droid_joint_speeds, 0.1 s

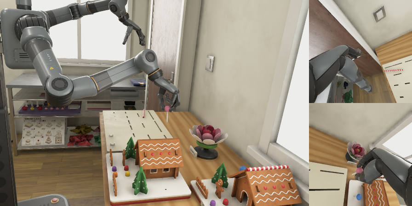R joints 7 47 0 106 22 -84 49, 558 -475 200, 0 1 -100, 80 -60 -1, 18, tips 16 28 124, 25 62 124, 6 62 124, -14 43 56. L joints 98 54 -70 88 -104 80 -124, 606 36 428, 0 0 -100, -100 0 0, 96, tips 17 13 122, 29 -106 123, 6 -107 125, -18 -107 121. Torso joints 769. Base. Camera 28 -1312 513, 46 84 -29, 88 -46 8

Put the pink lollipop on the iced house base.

[-0.15, 0.16, 0.46, -0.23, 0.25, 0.09, -0.25, 0.97, 0.000, 0.000, 0.000, 0.000, 0.000, 0.000, 0.000, 0.000, 0.000, 0.000, 0.000, 0.000, 0.00, 0.00, 0.00, 0.00, 0.00, 0.00, 0.00, 0.00, 0.000, 0.000, 0.000, 0.000, 0.000, 0.000, 0.000, 0.000, 0.000, 0.000, 0.000, 0.000, 0.000, 0.000, 0.000, 0.00]
